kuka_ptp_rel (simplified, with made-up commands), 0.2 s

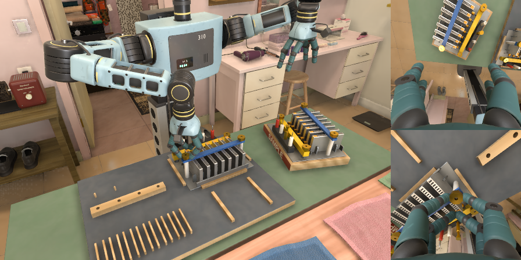R joints 114 57 -118 116 -77 78 7, 417 -213 114, -6 5 -100, -68 -73 0, 18, tips 19 -16 131, 19 18 131, -19 5 127, -19 -6 127. L joints 116 60 -88 110 -69 108 -36, 407 245 291, 0 0 -100, 0 -100 0, 112, tips 19 66 131, 19 -66 131, -19 -66 131, -19 66 131. Torso joints 728. Base. Camera 964 -510 607, -71 43 -56, 53 85 -3

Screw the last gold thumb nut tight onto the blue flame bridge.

R: PTP_REL {A1 1.28, A2 -0.18, A3 -1.59, A4 -0.10, A5 -0.26, A6 -2.69, A7 24.52}
R: GRIP(2.7)
